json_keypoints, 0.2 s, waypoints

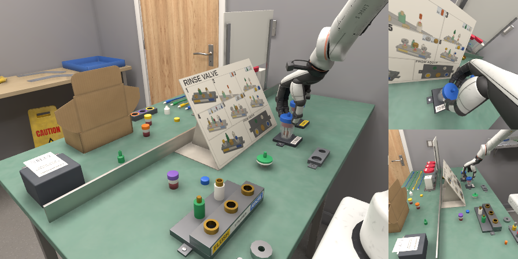R 436 -409 99, 0 1 -100, 78 -63 -1, 50, tips 21 31 176, 34 103 178, 9 102 177, -14 57 87, -30 57 78. Base. Camera 129 447 452, 60 -68 -42, -76 -65 -3
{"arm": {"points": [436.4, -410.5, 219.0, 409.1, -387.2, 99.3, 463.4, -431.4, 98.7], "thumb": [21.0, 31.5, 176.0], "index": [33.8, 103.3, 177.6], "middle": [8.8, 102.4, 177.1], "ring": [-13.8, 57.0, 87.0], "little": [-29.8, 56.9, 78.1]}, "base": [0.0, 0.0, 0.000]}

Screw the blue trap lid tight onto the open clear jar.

{"arm": {"points": [437.3, -410.0, 219.4, 417.3, -389.9, 99.6, 456.4, -429.0, 99.3], "thumb": [22.9, 53.9, 171.1], "index": [32.5, 91.8, 175.7], "middle": [8.7, 92.5, 174.3], "ring": [-13.8, 58.1, 83.0], "little": [-29.8, 57.9, 75.2]}, "base": [0.1, 0.0, 0.000]}
